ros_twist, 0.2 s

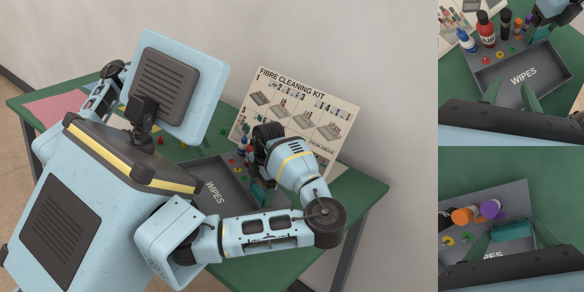R 439 -210 62, 0 0 -100, -38 -92 0, 88. L 405 3 130, 27 -50 -83, -88 -48 0, 43. Base. Camera -420 -804 920, 61 56 -56, 70 -71 6

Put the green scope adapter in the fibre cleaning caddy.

right_twist: {linear: {x: 0.000, y: -0.002, z: 0.096}, angular: {x: 0.00, y: 0.00, z: 0.00}}
right_gripper: {position: 0.088}
left_twist: {linear: {x: 0.113, y: 0.157, z: -0.002}, angular: {x: 0.15, y: 0.07, z: 0.04}}
left_gripper: {position: 0.043}
cmd_vel: {linear: {x: 0.000, y: 0.000}, angular: {z: 0.00}}
